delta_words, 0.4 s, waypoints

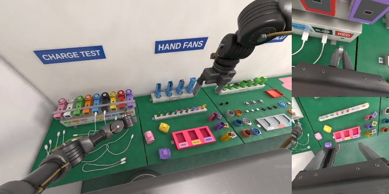R 288 359 345, 0 100 0, 98 0 18, 110. L -129 773 428, -6 83 56, 99 0 12, 13. Base. Camera 838, 0 76 65, 100 0 0

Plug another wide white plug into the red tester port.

R right 0 L left 1 down 15 away 25 ccw 4 close 13 B500500500
